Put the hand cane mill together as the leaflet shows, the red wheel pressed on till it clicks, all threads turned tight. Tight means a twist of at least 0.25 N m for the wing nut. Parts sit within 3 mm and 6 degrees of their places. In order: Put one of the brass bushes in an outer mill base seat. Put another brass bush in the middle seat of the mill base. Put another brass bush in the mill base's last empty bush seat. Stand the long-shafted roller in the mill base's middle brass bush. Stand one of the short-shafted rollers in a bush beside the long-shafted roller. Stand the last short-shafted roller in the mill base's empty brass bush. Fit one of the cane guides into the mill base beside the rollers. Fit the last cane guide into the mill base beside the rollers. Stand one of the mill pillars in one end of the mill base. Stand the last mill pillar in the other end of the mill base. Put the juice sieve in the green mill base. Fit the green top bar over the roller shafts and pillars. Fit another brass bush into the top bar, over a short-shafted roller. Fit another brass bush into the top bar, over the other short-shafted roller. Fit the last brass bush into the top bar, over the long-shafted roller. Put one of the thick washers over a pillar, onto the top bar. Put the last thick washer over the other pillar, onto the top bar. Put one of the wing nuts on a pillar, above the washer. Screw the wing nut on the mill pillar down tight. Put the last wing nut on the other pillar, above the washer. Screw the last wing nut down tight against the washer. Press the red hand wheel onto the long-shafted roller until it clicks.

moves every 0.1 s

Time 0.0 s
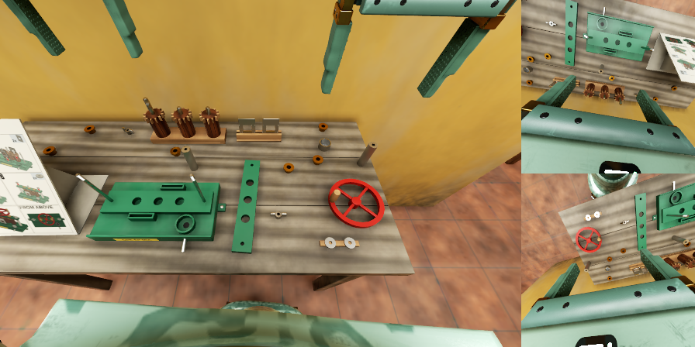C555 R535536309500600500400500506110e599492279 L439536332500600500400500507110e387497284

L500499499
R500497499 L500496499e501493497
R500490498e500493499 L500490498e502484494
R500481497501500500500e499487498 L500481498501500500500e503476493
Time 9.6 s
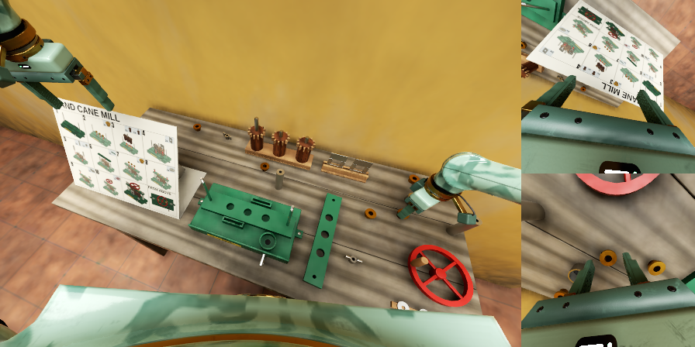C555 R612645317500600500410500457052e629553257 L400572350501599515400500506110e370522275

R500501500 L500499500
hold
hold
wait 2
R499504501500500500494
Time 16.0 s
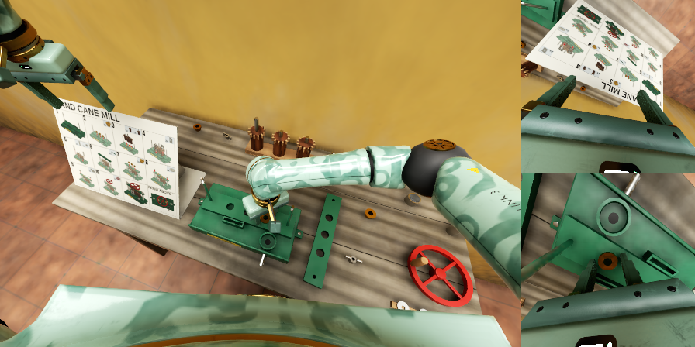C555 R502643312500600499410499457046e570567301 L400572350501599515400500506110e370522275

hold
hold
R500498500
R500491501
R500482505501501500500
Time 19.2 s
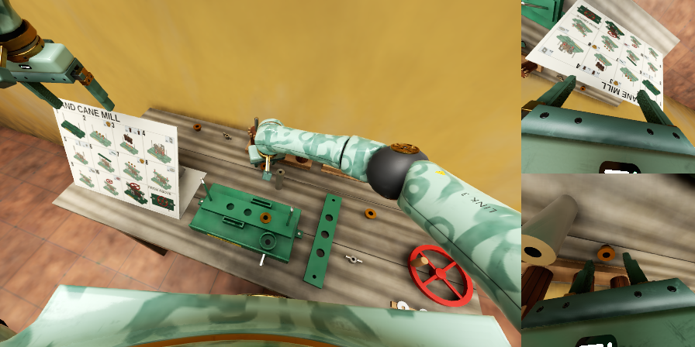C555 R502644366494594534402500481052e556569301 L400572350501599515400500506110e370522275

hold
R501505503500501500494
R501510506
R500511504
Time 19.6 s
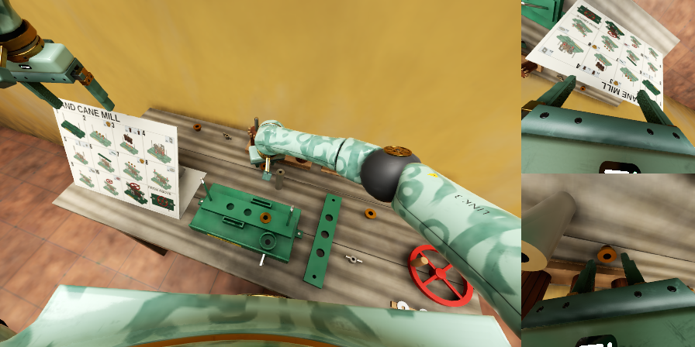C555 R503647368494594533402500482046e553570301 L400572350501599515400500506110e370522275

R500509501
R501506499
hold
hold
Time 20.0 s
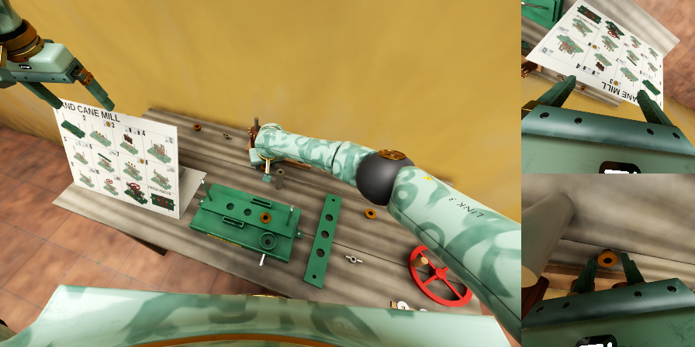C555 R503649368494594534402500482046e551571300 L400572350501599515400500506110e370522275

R500499500500500500460
R500499500500500500460
R500499500500500500460
hold
R500497499
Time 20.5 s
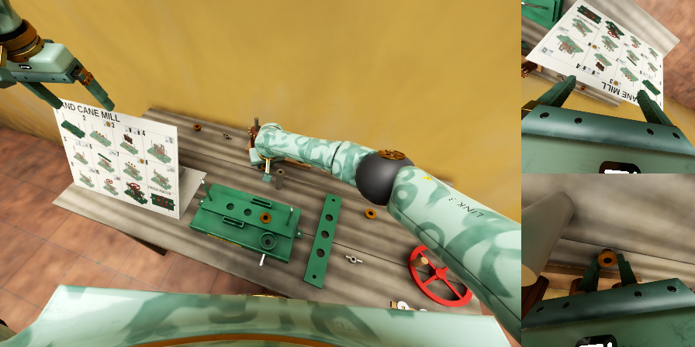C555 R503649368494594534402500482032e551571300 L400572350501599515400500506110e370522275

R499489498
R499479495
R495471482e524486508
R491468467e528484508
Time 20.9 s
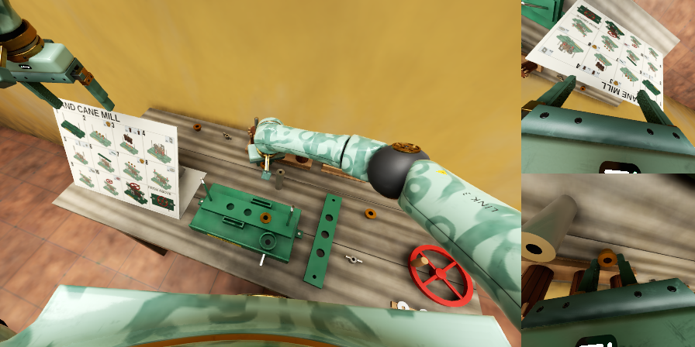C555 R502641364494594534402500482032e558567302 L400572350501599515400500506110e370522275

R488472455500500500500
R486477450
R486482448
R486486448
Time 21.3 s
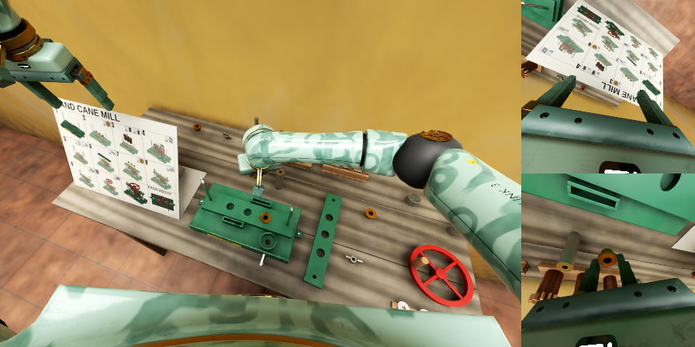C555 R496631344494594534402500482032e566563303 L400572350501599515400500506110e370522275

R485490446500500500500
R485495447e491498501
R487505456e488504499
R491515469
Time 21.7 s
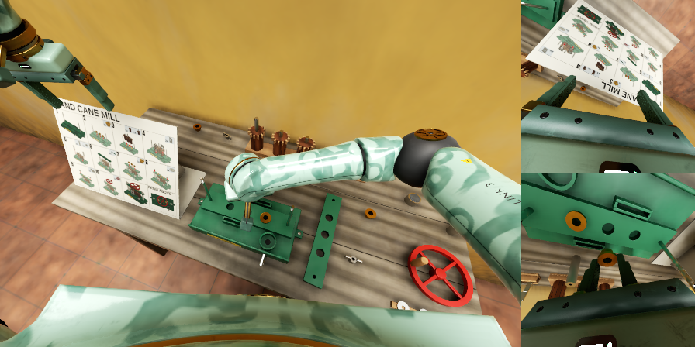C555 R490630323494594534402500482032e564564303 L400572350501599515400500506110e370522275

R495517483
R498513494
R500508499
R501504500
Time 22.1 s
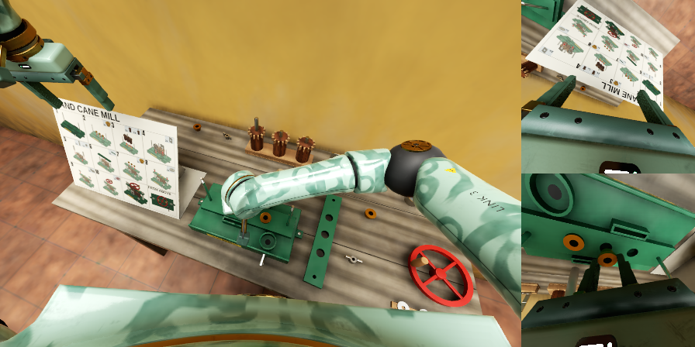C555 R488636318494594534402500482032e562568302 L400572350501599515400500506110e370522275

hold
R500500499
R500500499
hold
hold
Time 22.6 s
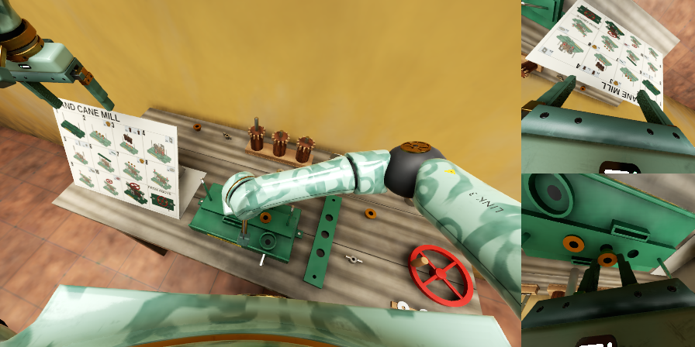C555 R489636318494594534402500482032e562568301 L400572350501599515400500506110e370522275

R500503499
R500507499
R500508499
R500508500
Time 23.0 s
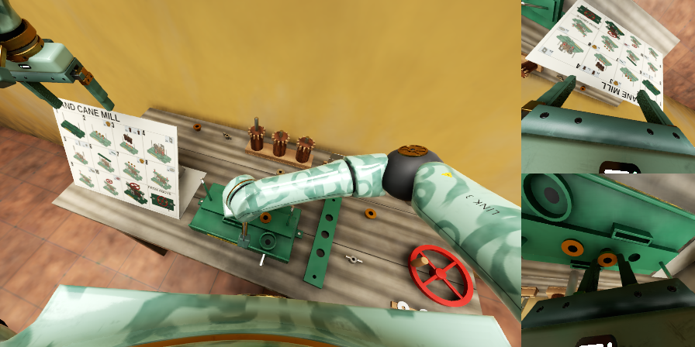C555 R489639318494594534402500482032e561570301 L400572350501599515400500506110e370522275

R500508500
R500507500
R500504500
hold
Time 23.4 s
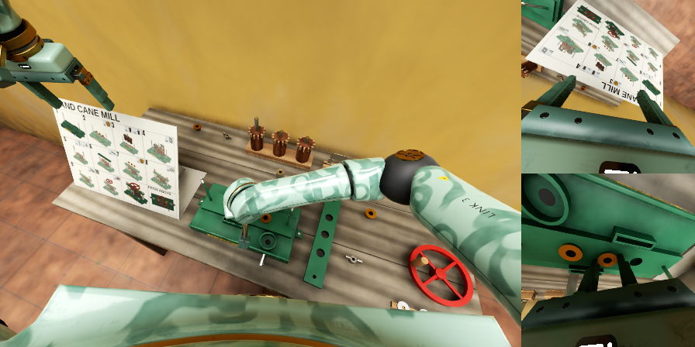C555 R489642318494594534402500482032e561571300 L400572350501599515400500506110e370522275

hold
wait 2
R500501500500500500514
hold
hold
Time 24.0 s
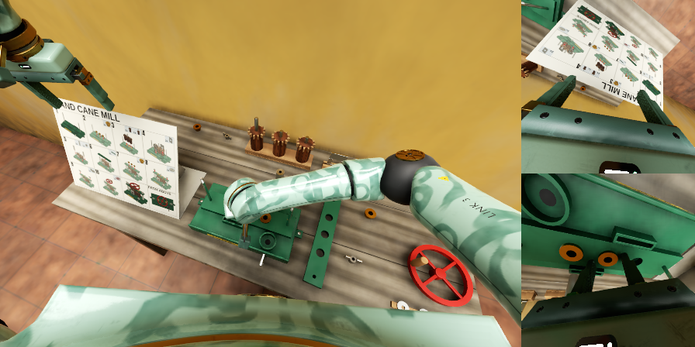C555 R489642318494594534402500482046e561571300 L400572350501599515400500506110e370522275

hold
R500495500
R500486500
R504473501
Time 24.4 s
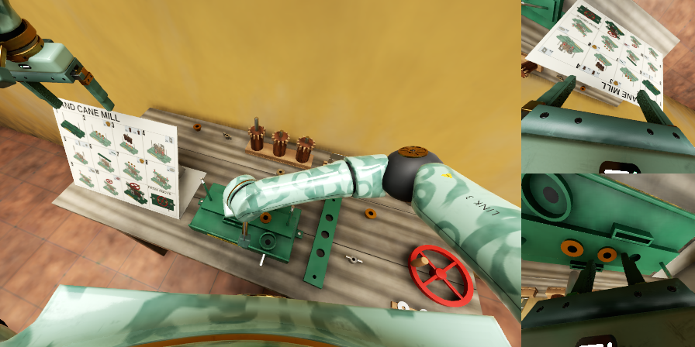C555 R489639318494594534402500482046e562570300 L400572350501599515400500506110e370522275

R510460501499500500500
R521457501498500500506
R534464501498500499500
R545475501498500499500
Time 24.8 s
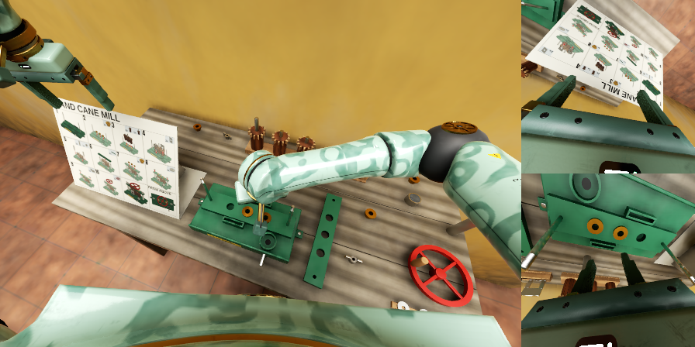C555 R500621319494595532402500482046e572560304 L400572350501599515400500506110e370522275

R552488501497500499500
R554498501497500499500
R554505501497500499500
R555508500497500499500
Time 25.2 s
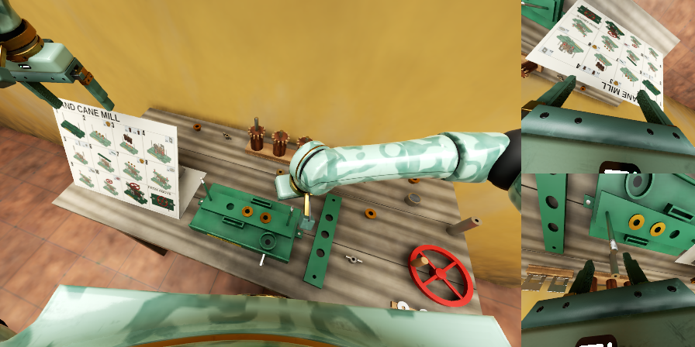C555 R523621319494596528402499481052e594556297 L400572350501599515400500506110e370522275

R555510500497500499500
R554510500497500499500
R553510501497501499500
R553511500497501499500e532492470
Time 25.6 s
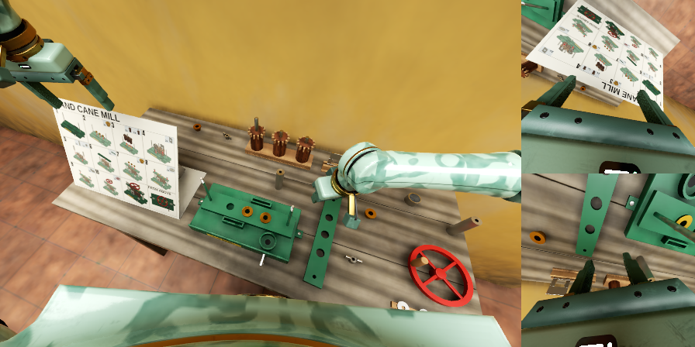C555 R546625319495597524402499482052e612555284 L400572350501599515400500506110e370522275

R554511500497500499500
R553510501497500499500
R553512500497500499500
R552515500497500499500
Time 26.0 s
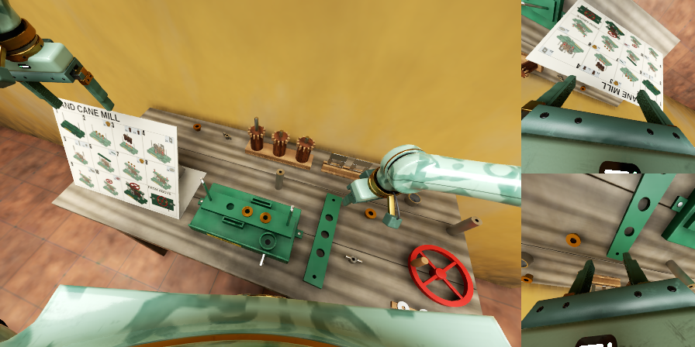C555 R569630319496598520402499482052e624552270 L400572350501599515400500506110e370522275

R550519500497500499500
R542522500497500499500
R530525500
R517522499
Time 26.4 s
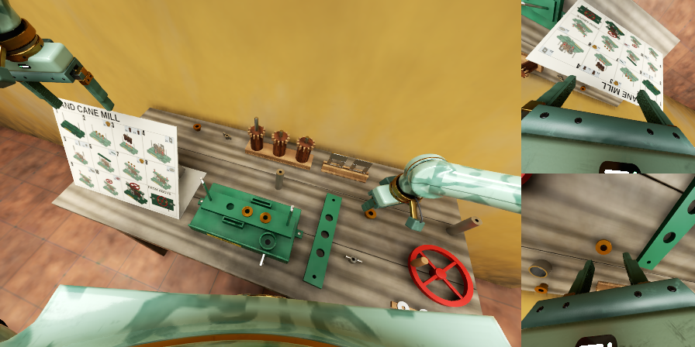C555 R585640320496599517402500482052e628552262 L400572350501599515400500506110e370522275

R506516499
R501510500
R500506500
hold
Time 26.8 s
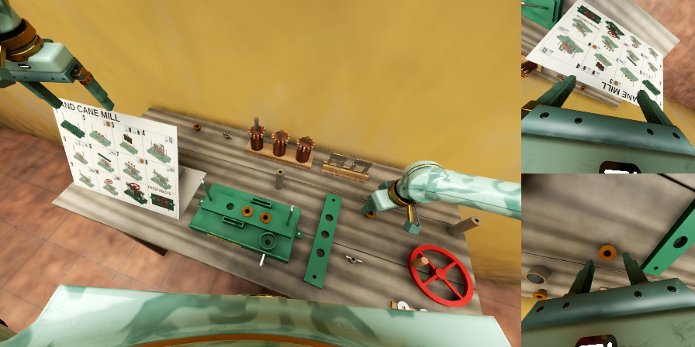C555 R586644320497599517402500482052e627554262 L400572350501599515400500506110e370522275

hold
hold
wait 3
R500505499500500500494
R500511499
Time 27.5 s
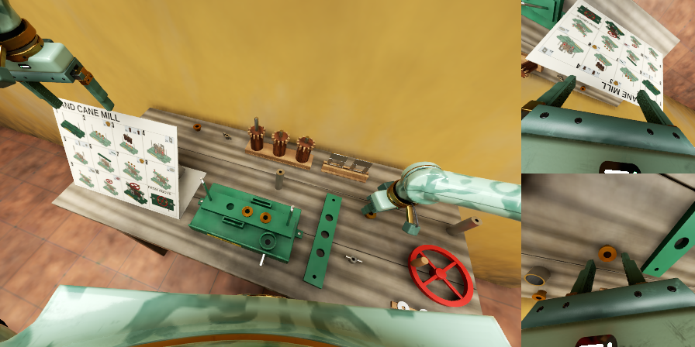C555 R586646320497599517402500482046e627555262 L400572350501599515400500506110e370522275

R499512499
R500509499
R500505499
hold
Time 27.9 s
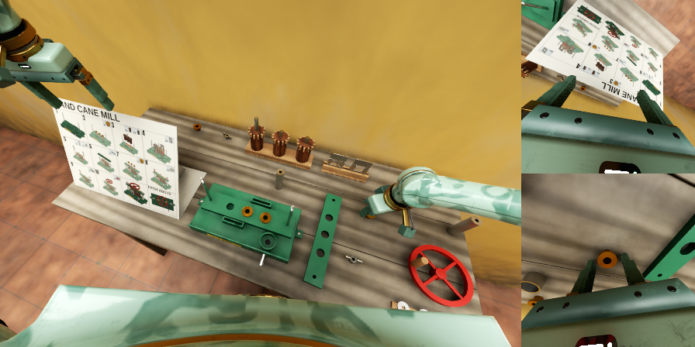C555 R586650319497599517402500482046e626557263 L400572350501599515400500506110e370522275

R500500500
R500500500500500500460
R500499500500500500460
R500499500500500500462
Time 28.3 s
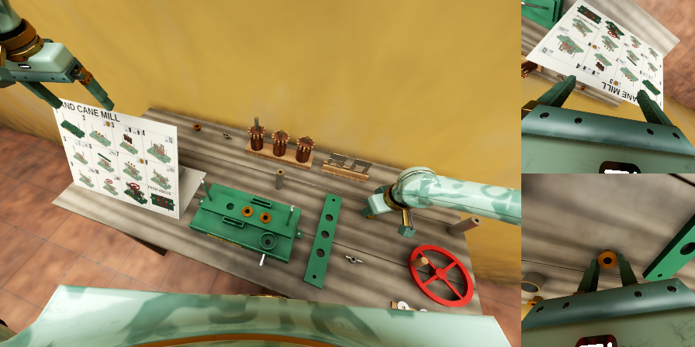C555 R586649319497599517402500482033e626557263 L400572350501599515400500506110e370522275

hold
R500498500
R500490499
R498480500
R489469500
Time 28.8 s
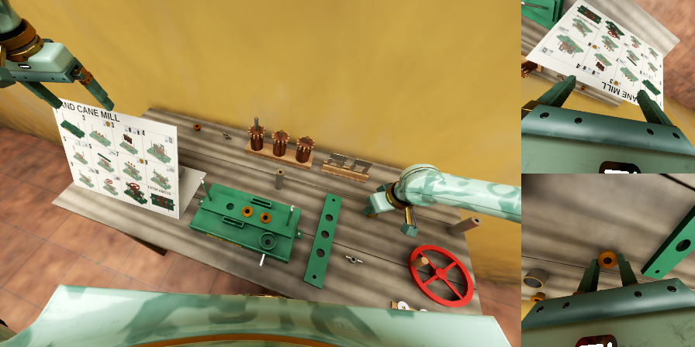C555 R585645319497599517402500482033e627555262 L400572350501599515400500506110e370522275

R478461501e501485506
R467465501e495489515
R457474502e488496524
R451483502500500500500
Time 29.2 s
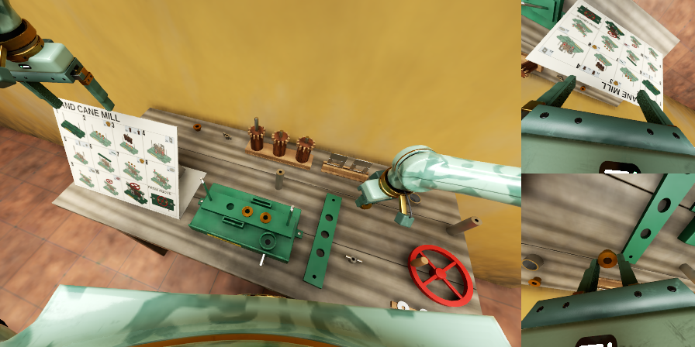C555 R572631320497599517402500482033e625551268 L400572350501599515400500506110e370522275

R448488501
R447492501
R447495501
R448497501
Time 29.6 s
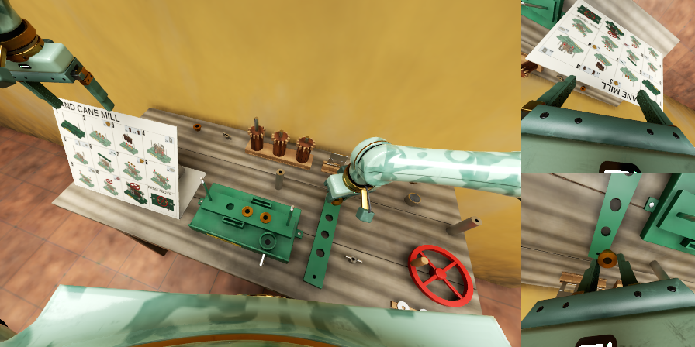C555 R549628321497599516402500482033e614554283 L400572350501599515400500506110e370522275

R448498501
R447497500
R447497500
R447497501
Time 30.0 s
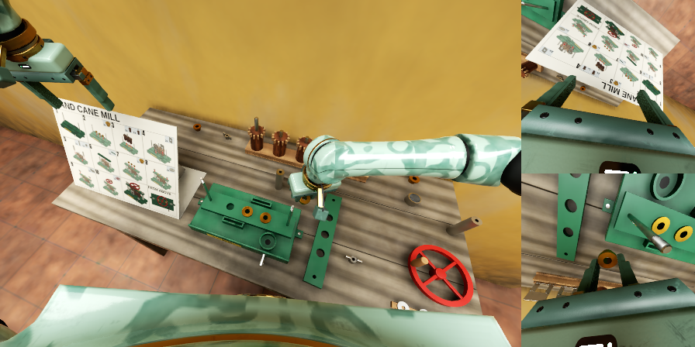C555 R526627321497599516402500482033e596556296 L400572350501599515400500506110e370522275

R448497501
R447497500
R447498500
R448499500
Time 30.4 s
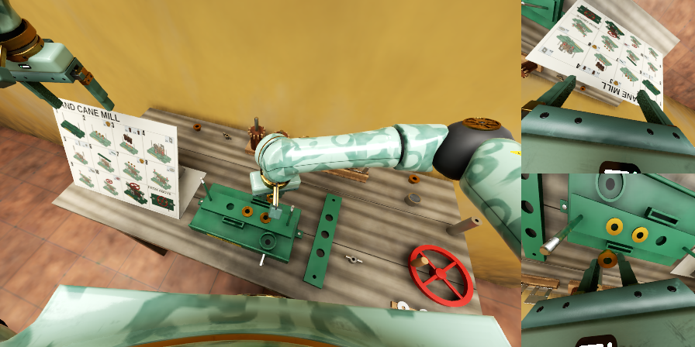C555 R504626322498599516402501482033e575558304 L400572350501599515400500506110e370522275

R448500500501500501500
R448504500
R451509500
R463515500
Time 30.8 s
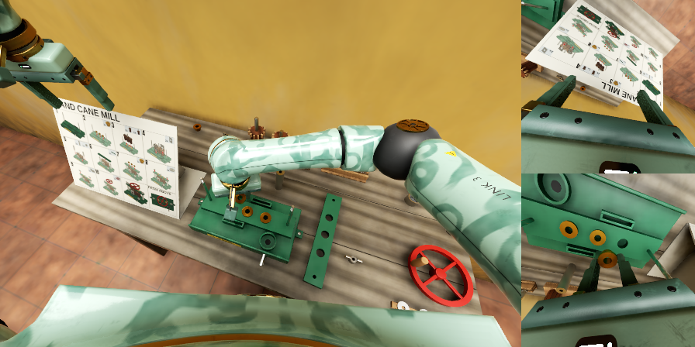C555 R481629322498599516402501482033e553560305 L400572350501599515400500506110e370522275

R477519500
R490517500
R498513500
R501508500
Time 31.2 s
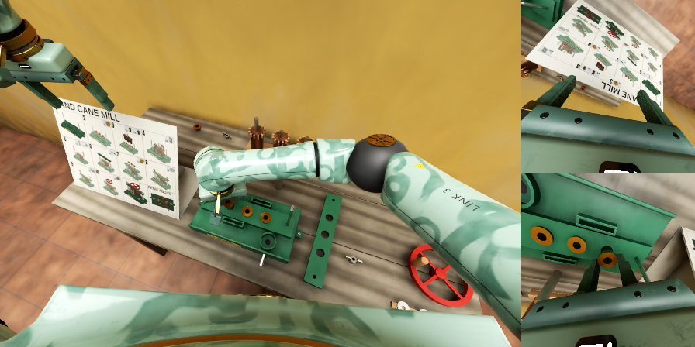C555 R475636322497599517402500482033e545565302 L400572350501599515400500506110e370522275

R501504500
hold
hold
hold
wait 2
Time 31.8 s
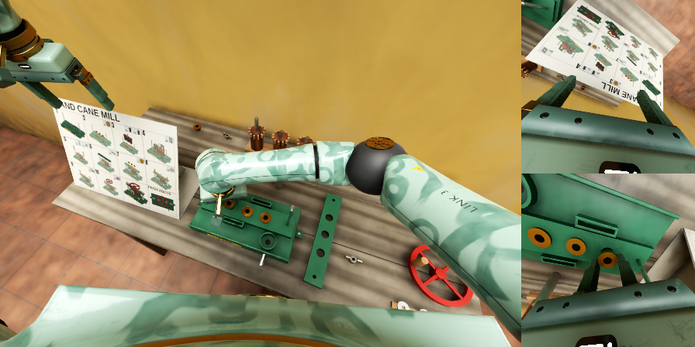C555 R475637322497599517402500482033e545565302 L400572350501599515400500506110e370522275

R500502501499500499500
R501504501498500499500
R501506500
R500507500
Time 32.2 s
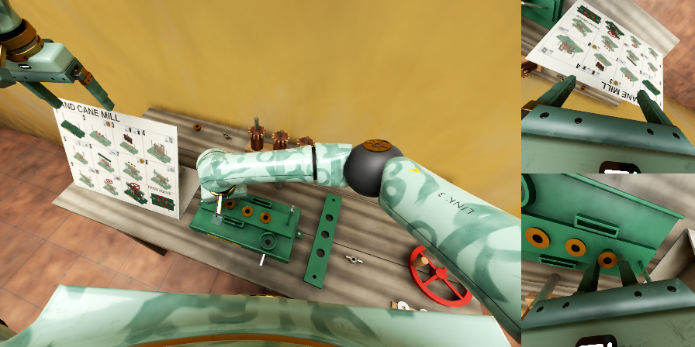C555 R475639323498599515402501482033e545566301 L400572350501599515400500506110e370522275

R500507500
R500506500
R501508500
R501509500
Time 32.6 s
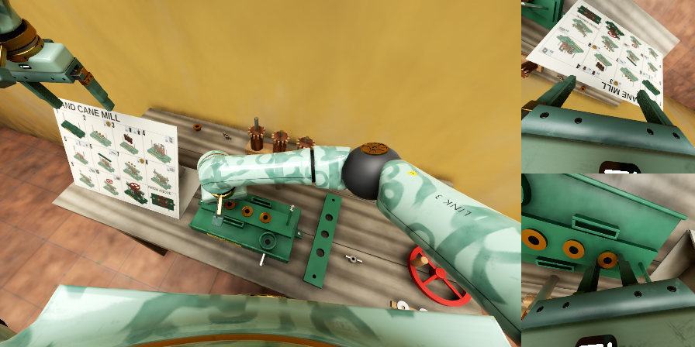C555 R475640323497599515402500482033e544568301 L400572350501599515400500506110e370522276

R501508499
R501508499
hold
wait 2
R501511500
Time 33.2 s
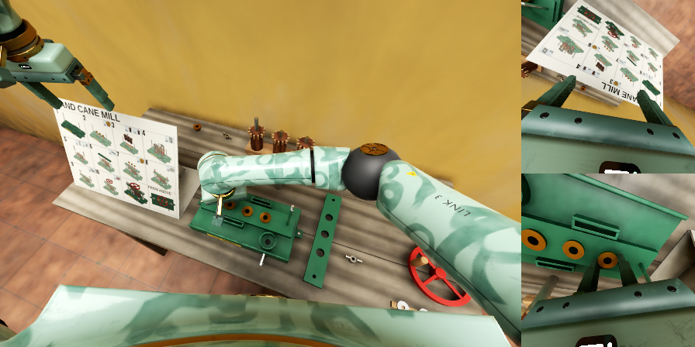C555 R475641324497599516402500482033e544568301 L400572350501599515400500506110e370522276

R501514500
R501515500
R501515500
R501513500
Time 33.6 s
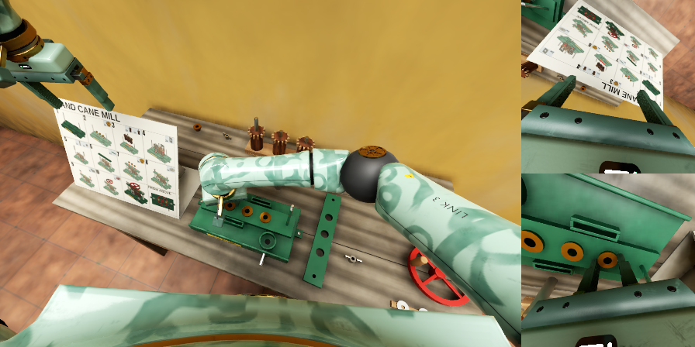C555 R475642324497599515402500482033e543569300 L400572350501599515400500506110e369522276

R501514500500500499500
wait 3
R501507500
R501501500500500500513
R500500500
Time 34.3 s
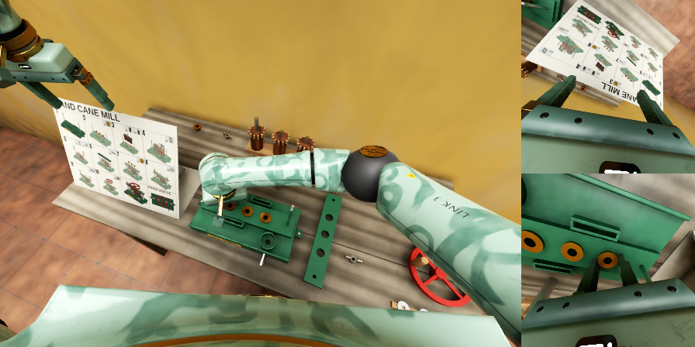C555 R475642323497599515402500482046e545569300 L400572350501599515400500506110e370522275

hold
hold
R500498500
R501490501
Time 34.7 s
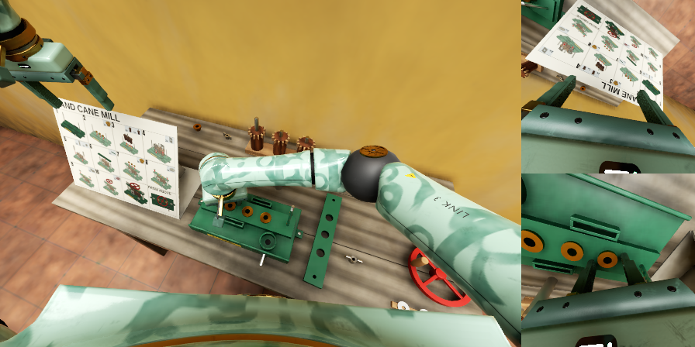C555 R475642323497599515402500482046e544569300 L400572350501599515400500506110e370522275

R502479505502499500500
R505470518504498501500
R509464532506497502487
R512464542508496503500
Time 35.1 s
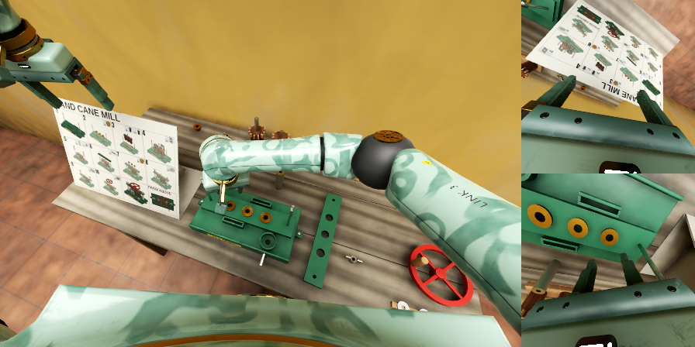C555 R477630331495598521402499479033e548562303 L400572350501599515400500506110e370522275

R513468546510495503500
R513471547511495503500
R513473548511495503500e514485505
R513473549510495504500
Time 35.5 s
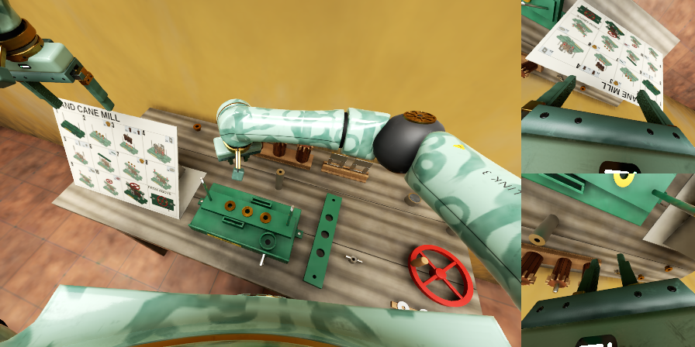C555 R483617351488593535404499471033e555555306 L400572350501599515400500506110e370522275

R514474549510495504500
R514475549511495503500
R514475550511494503500
R513477551511494504500
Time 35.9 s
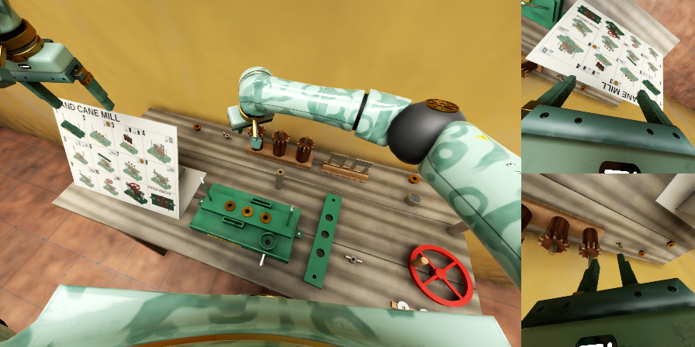C555 R489605373481586547407499463033e559552307 L400572350501599515400500506110e370522275

R513483549511495504500
R511495541510496503500
R508507530508496503500
R504512516
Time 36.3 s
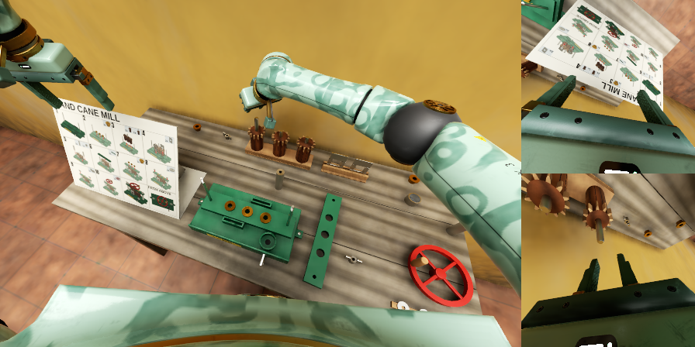C555 R494602391473578557410500457033e557553307 L400572350501599515400500506110e370522275

R502512505
R500508499
R499504498
R499502499
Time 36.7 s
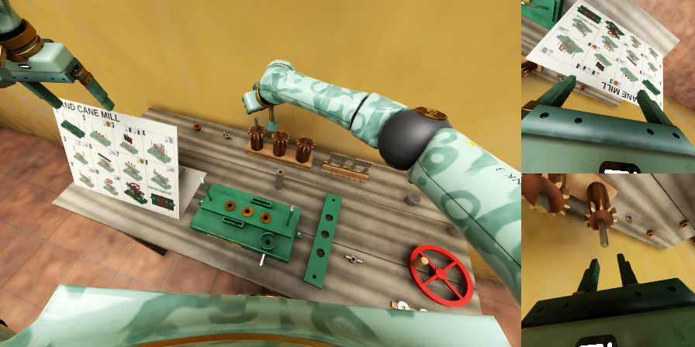C555 R494606393472577558410500456033e556555306 L400572350501599515400500506110e370522275

hold
hold
hold
hold
R501505498500500500492
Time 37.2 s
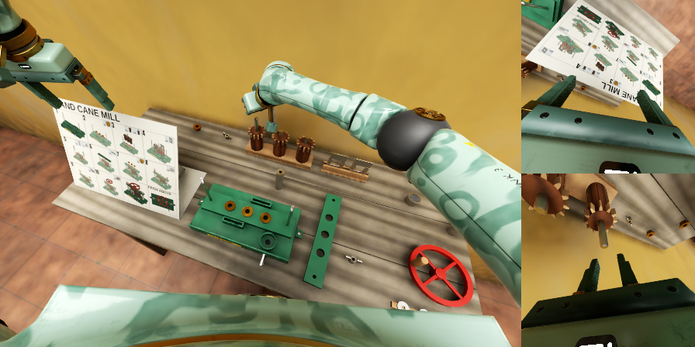C555 R494606393472577558410500457033e556555306 L400572350501599515400500506110e370522275

R502511497
R502515498
R501516499
R500517499
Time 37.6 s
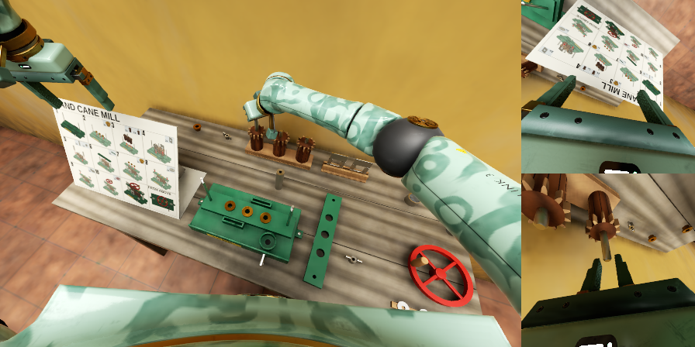C555 R494613392472577558410500456025e555558305 L400572350501599515400500506110e370522275

R499517499
R500514499
R500511499e497502499
hold
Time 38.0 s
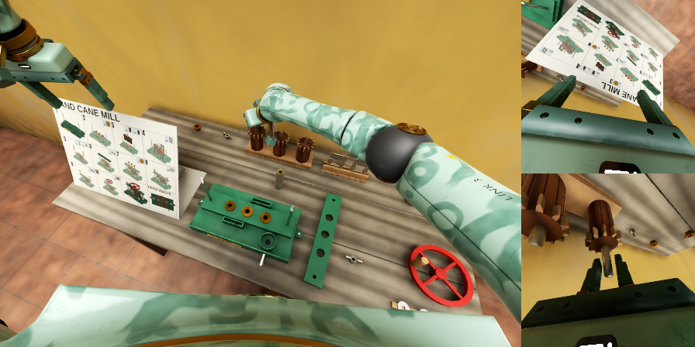C555 R494619392472577558410500456025e553561304 L400572350501599515400500506110e370522275

hold
hold
R501500500500500500475
hold
R500500499
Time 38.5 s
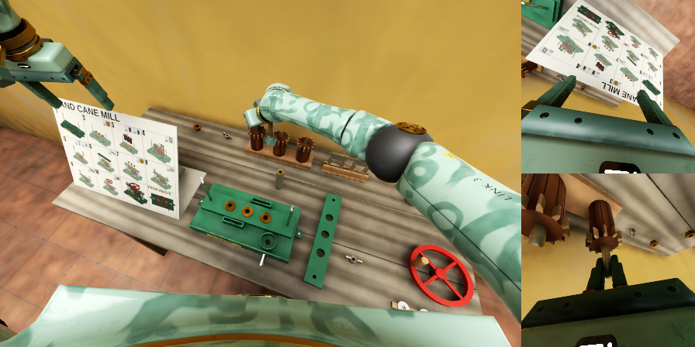C555 R494619392472577558410500456013e553561304 L400572350501599515400500506110e370522275

hold
R500498499
R500491499
R500480499
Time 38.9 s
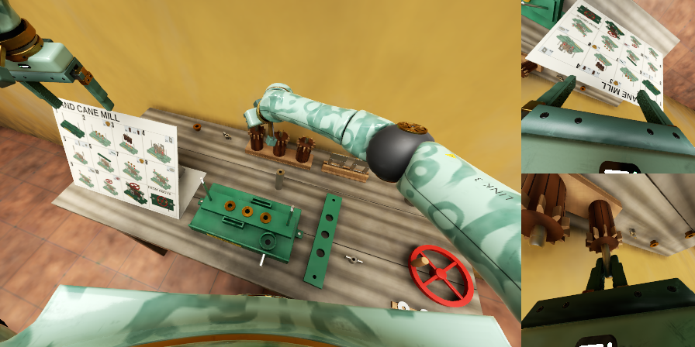C555 R495618392473577558410500457013e554560304 L400572350501599515400500506110e370522275

R500468496
R499460490501501501500
R498462476501503501500
R497468462501504500500e529485502
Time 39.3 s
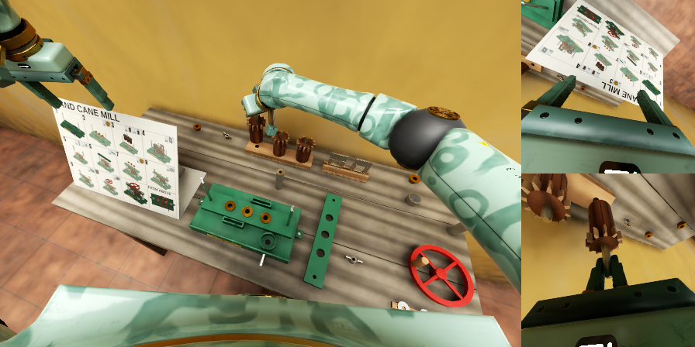C555 R494603386473577558409500458013e562554306 L400572350501599515400500506110e370522275

R497477454501505500500e526489500
R496484450500505500500e520494499
R496491448500505500500e514498499
R496494448500506501500e509499499
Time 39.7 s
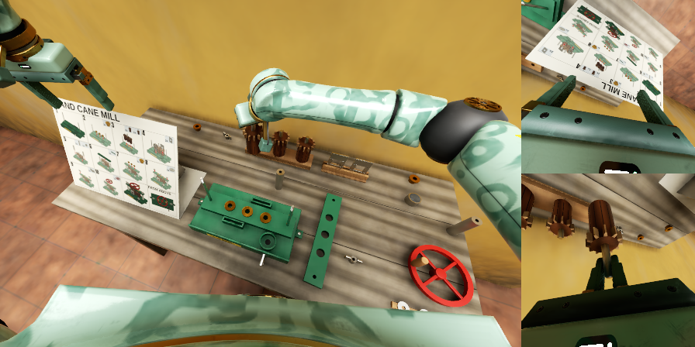C555 R492597365478577560406501465013e571551306 L400572350501599515400500506110e370522275

R495495447500506501500e504499499
R496496447500506500500e499500500
R495498447500505500500e494501501
R495500447501505500500e490500502
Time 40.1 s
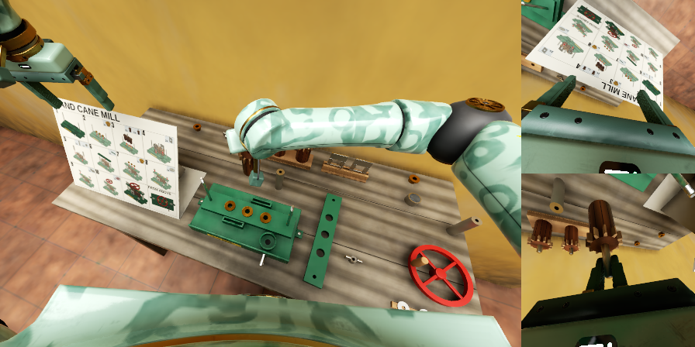C555 R490596343483577562404500473013e572551306 L400572350501599515400500506110e370522275

R495504448501506501500
R495508450500506501500
R497514460500504500500
R498519473500502500500
